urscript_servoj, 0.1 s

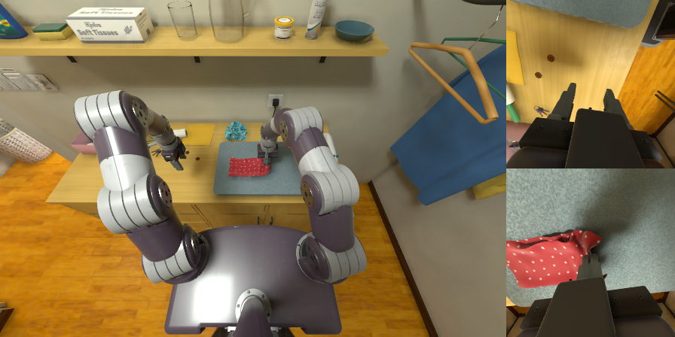R joints -15 45 22 75 0 36 14, 511 -67 954, 1 0 -100, 3 -100 0, 3. L joints 20 26 22 92 0 38 -109, 450 329 1042, 1 0 -100, -100 0 -1, 54. Torso joints 811. Base. Head 0 57. Camera 13 1 1673, 54 0 -84, 0 -100 0
servoj([-0.2661, 0.7928, 0.3878, 1.3174, -0.0054, 0.6365, 0.2443]) # right
rq_move(248) # right
servoj([0.3448, 0.4613, 0.3893, 1.6116, -0.0011, 0.6706, -1.9100]) # left
rq_move(109) # left
set_torso([0.811])
set_base([0.000, 0.000, 0.0000])
set_head([0.0014, 1.0000])

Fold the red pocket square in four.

servoj([-0.2893, 0.7718, 0.3726, 1.3174, -0.0030, 0.6743, 0.2664]) # right
set_base([0.000, 0.000, 0.0002])
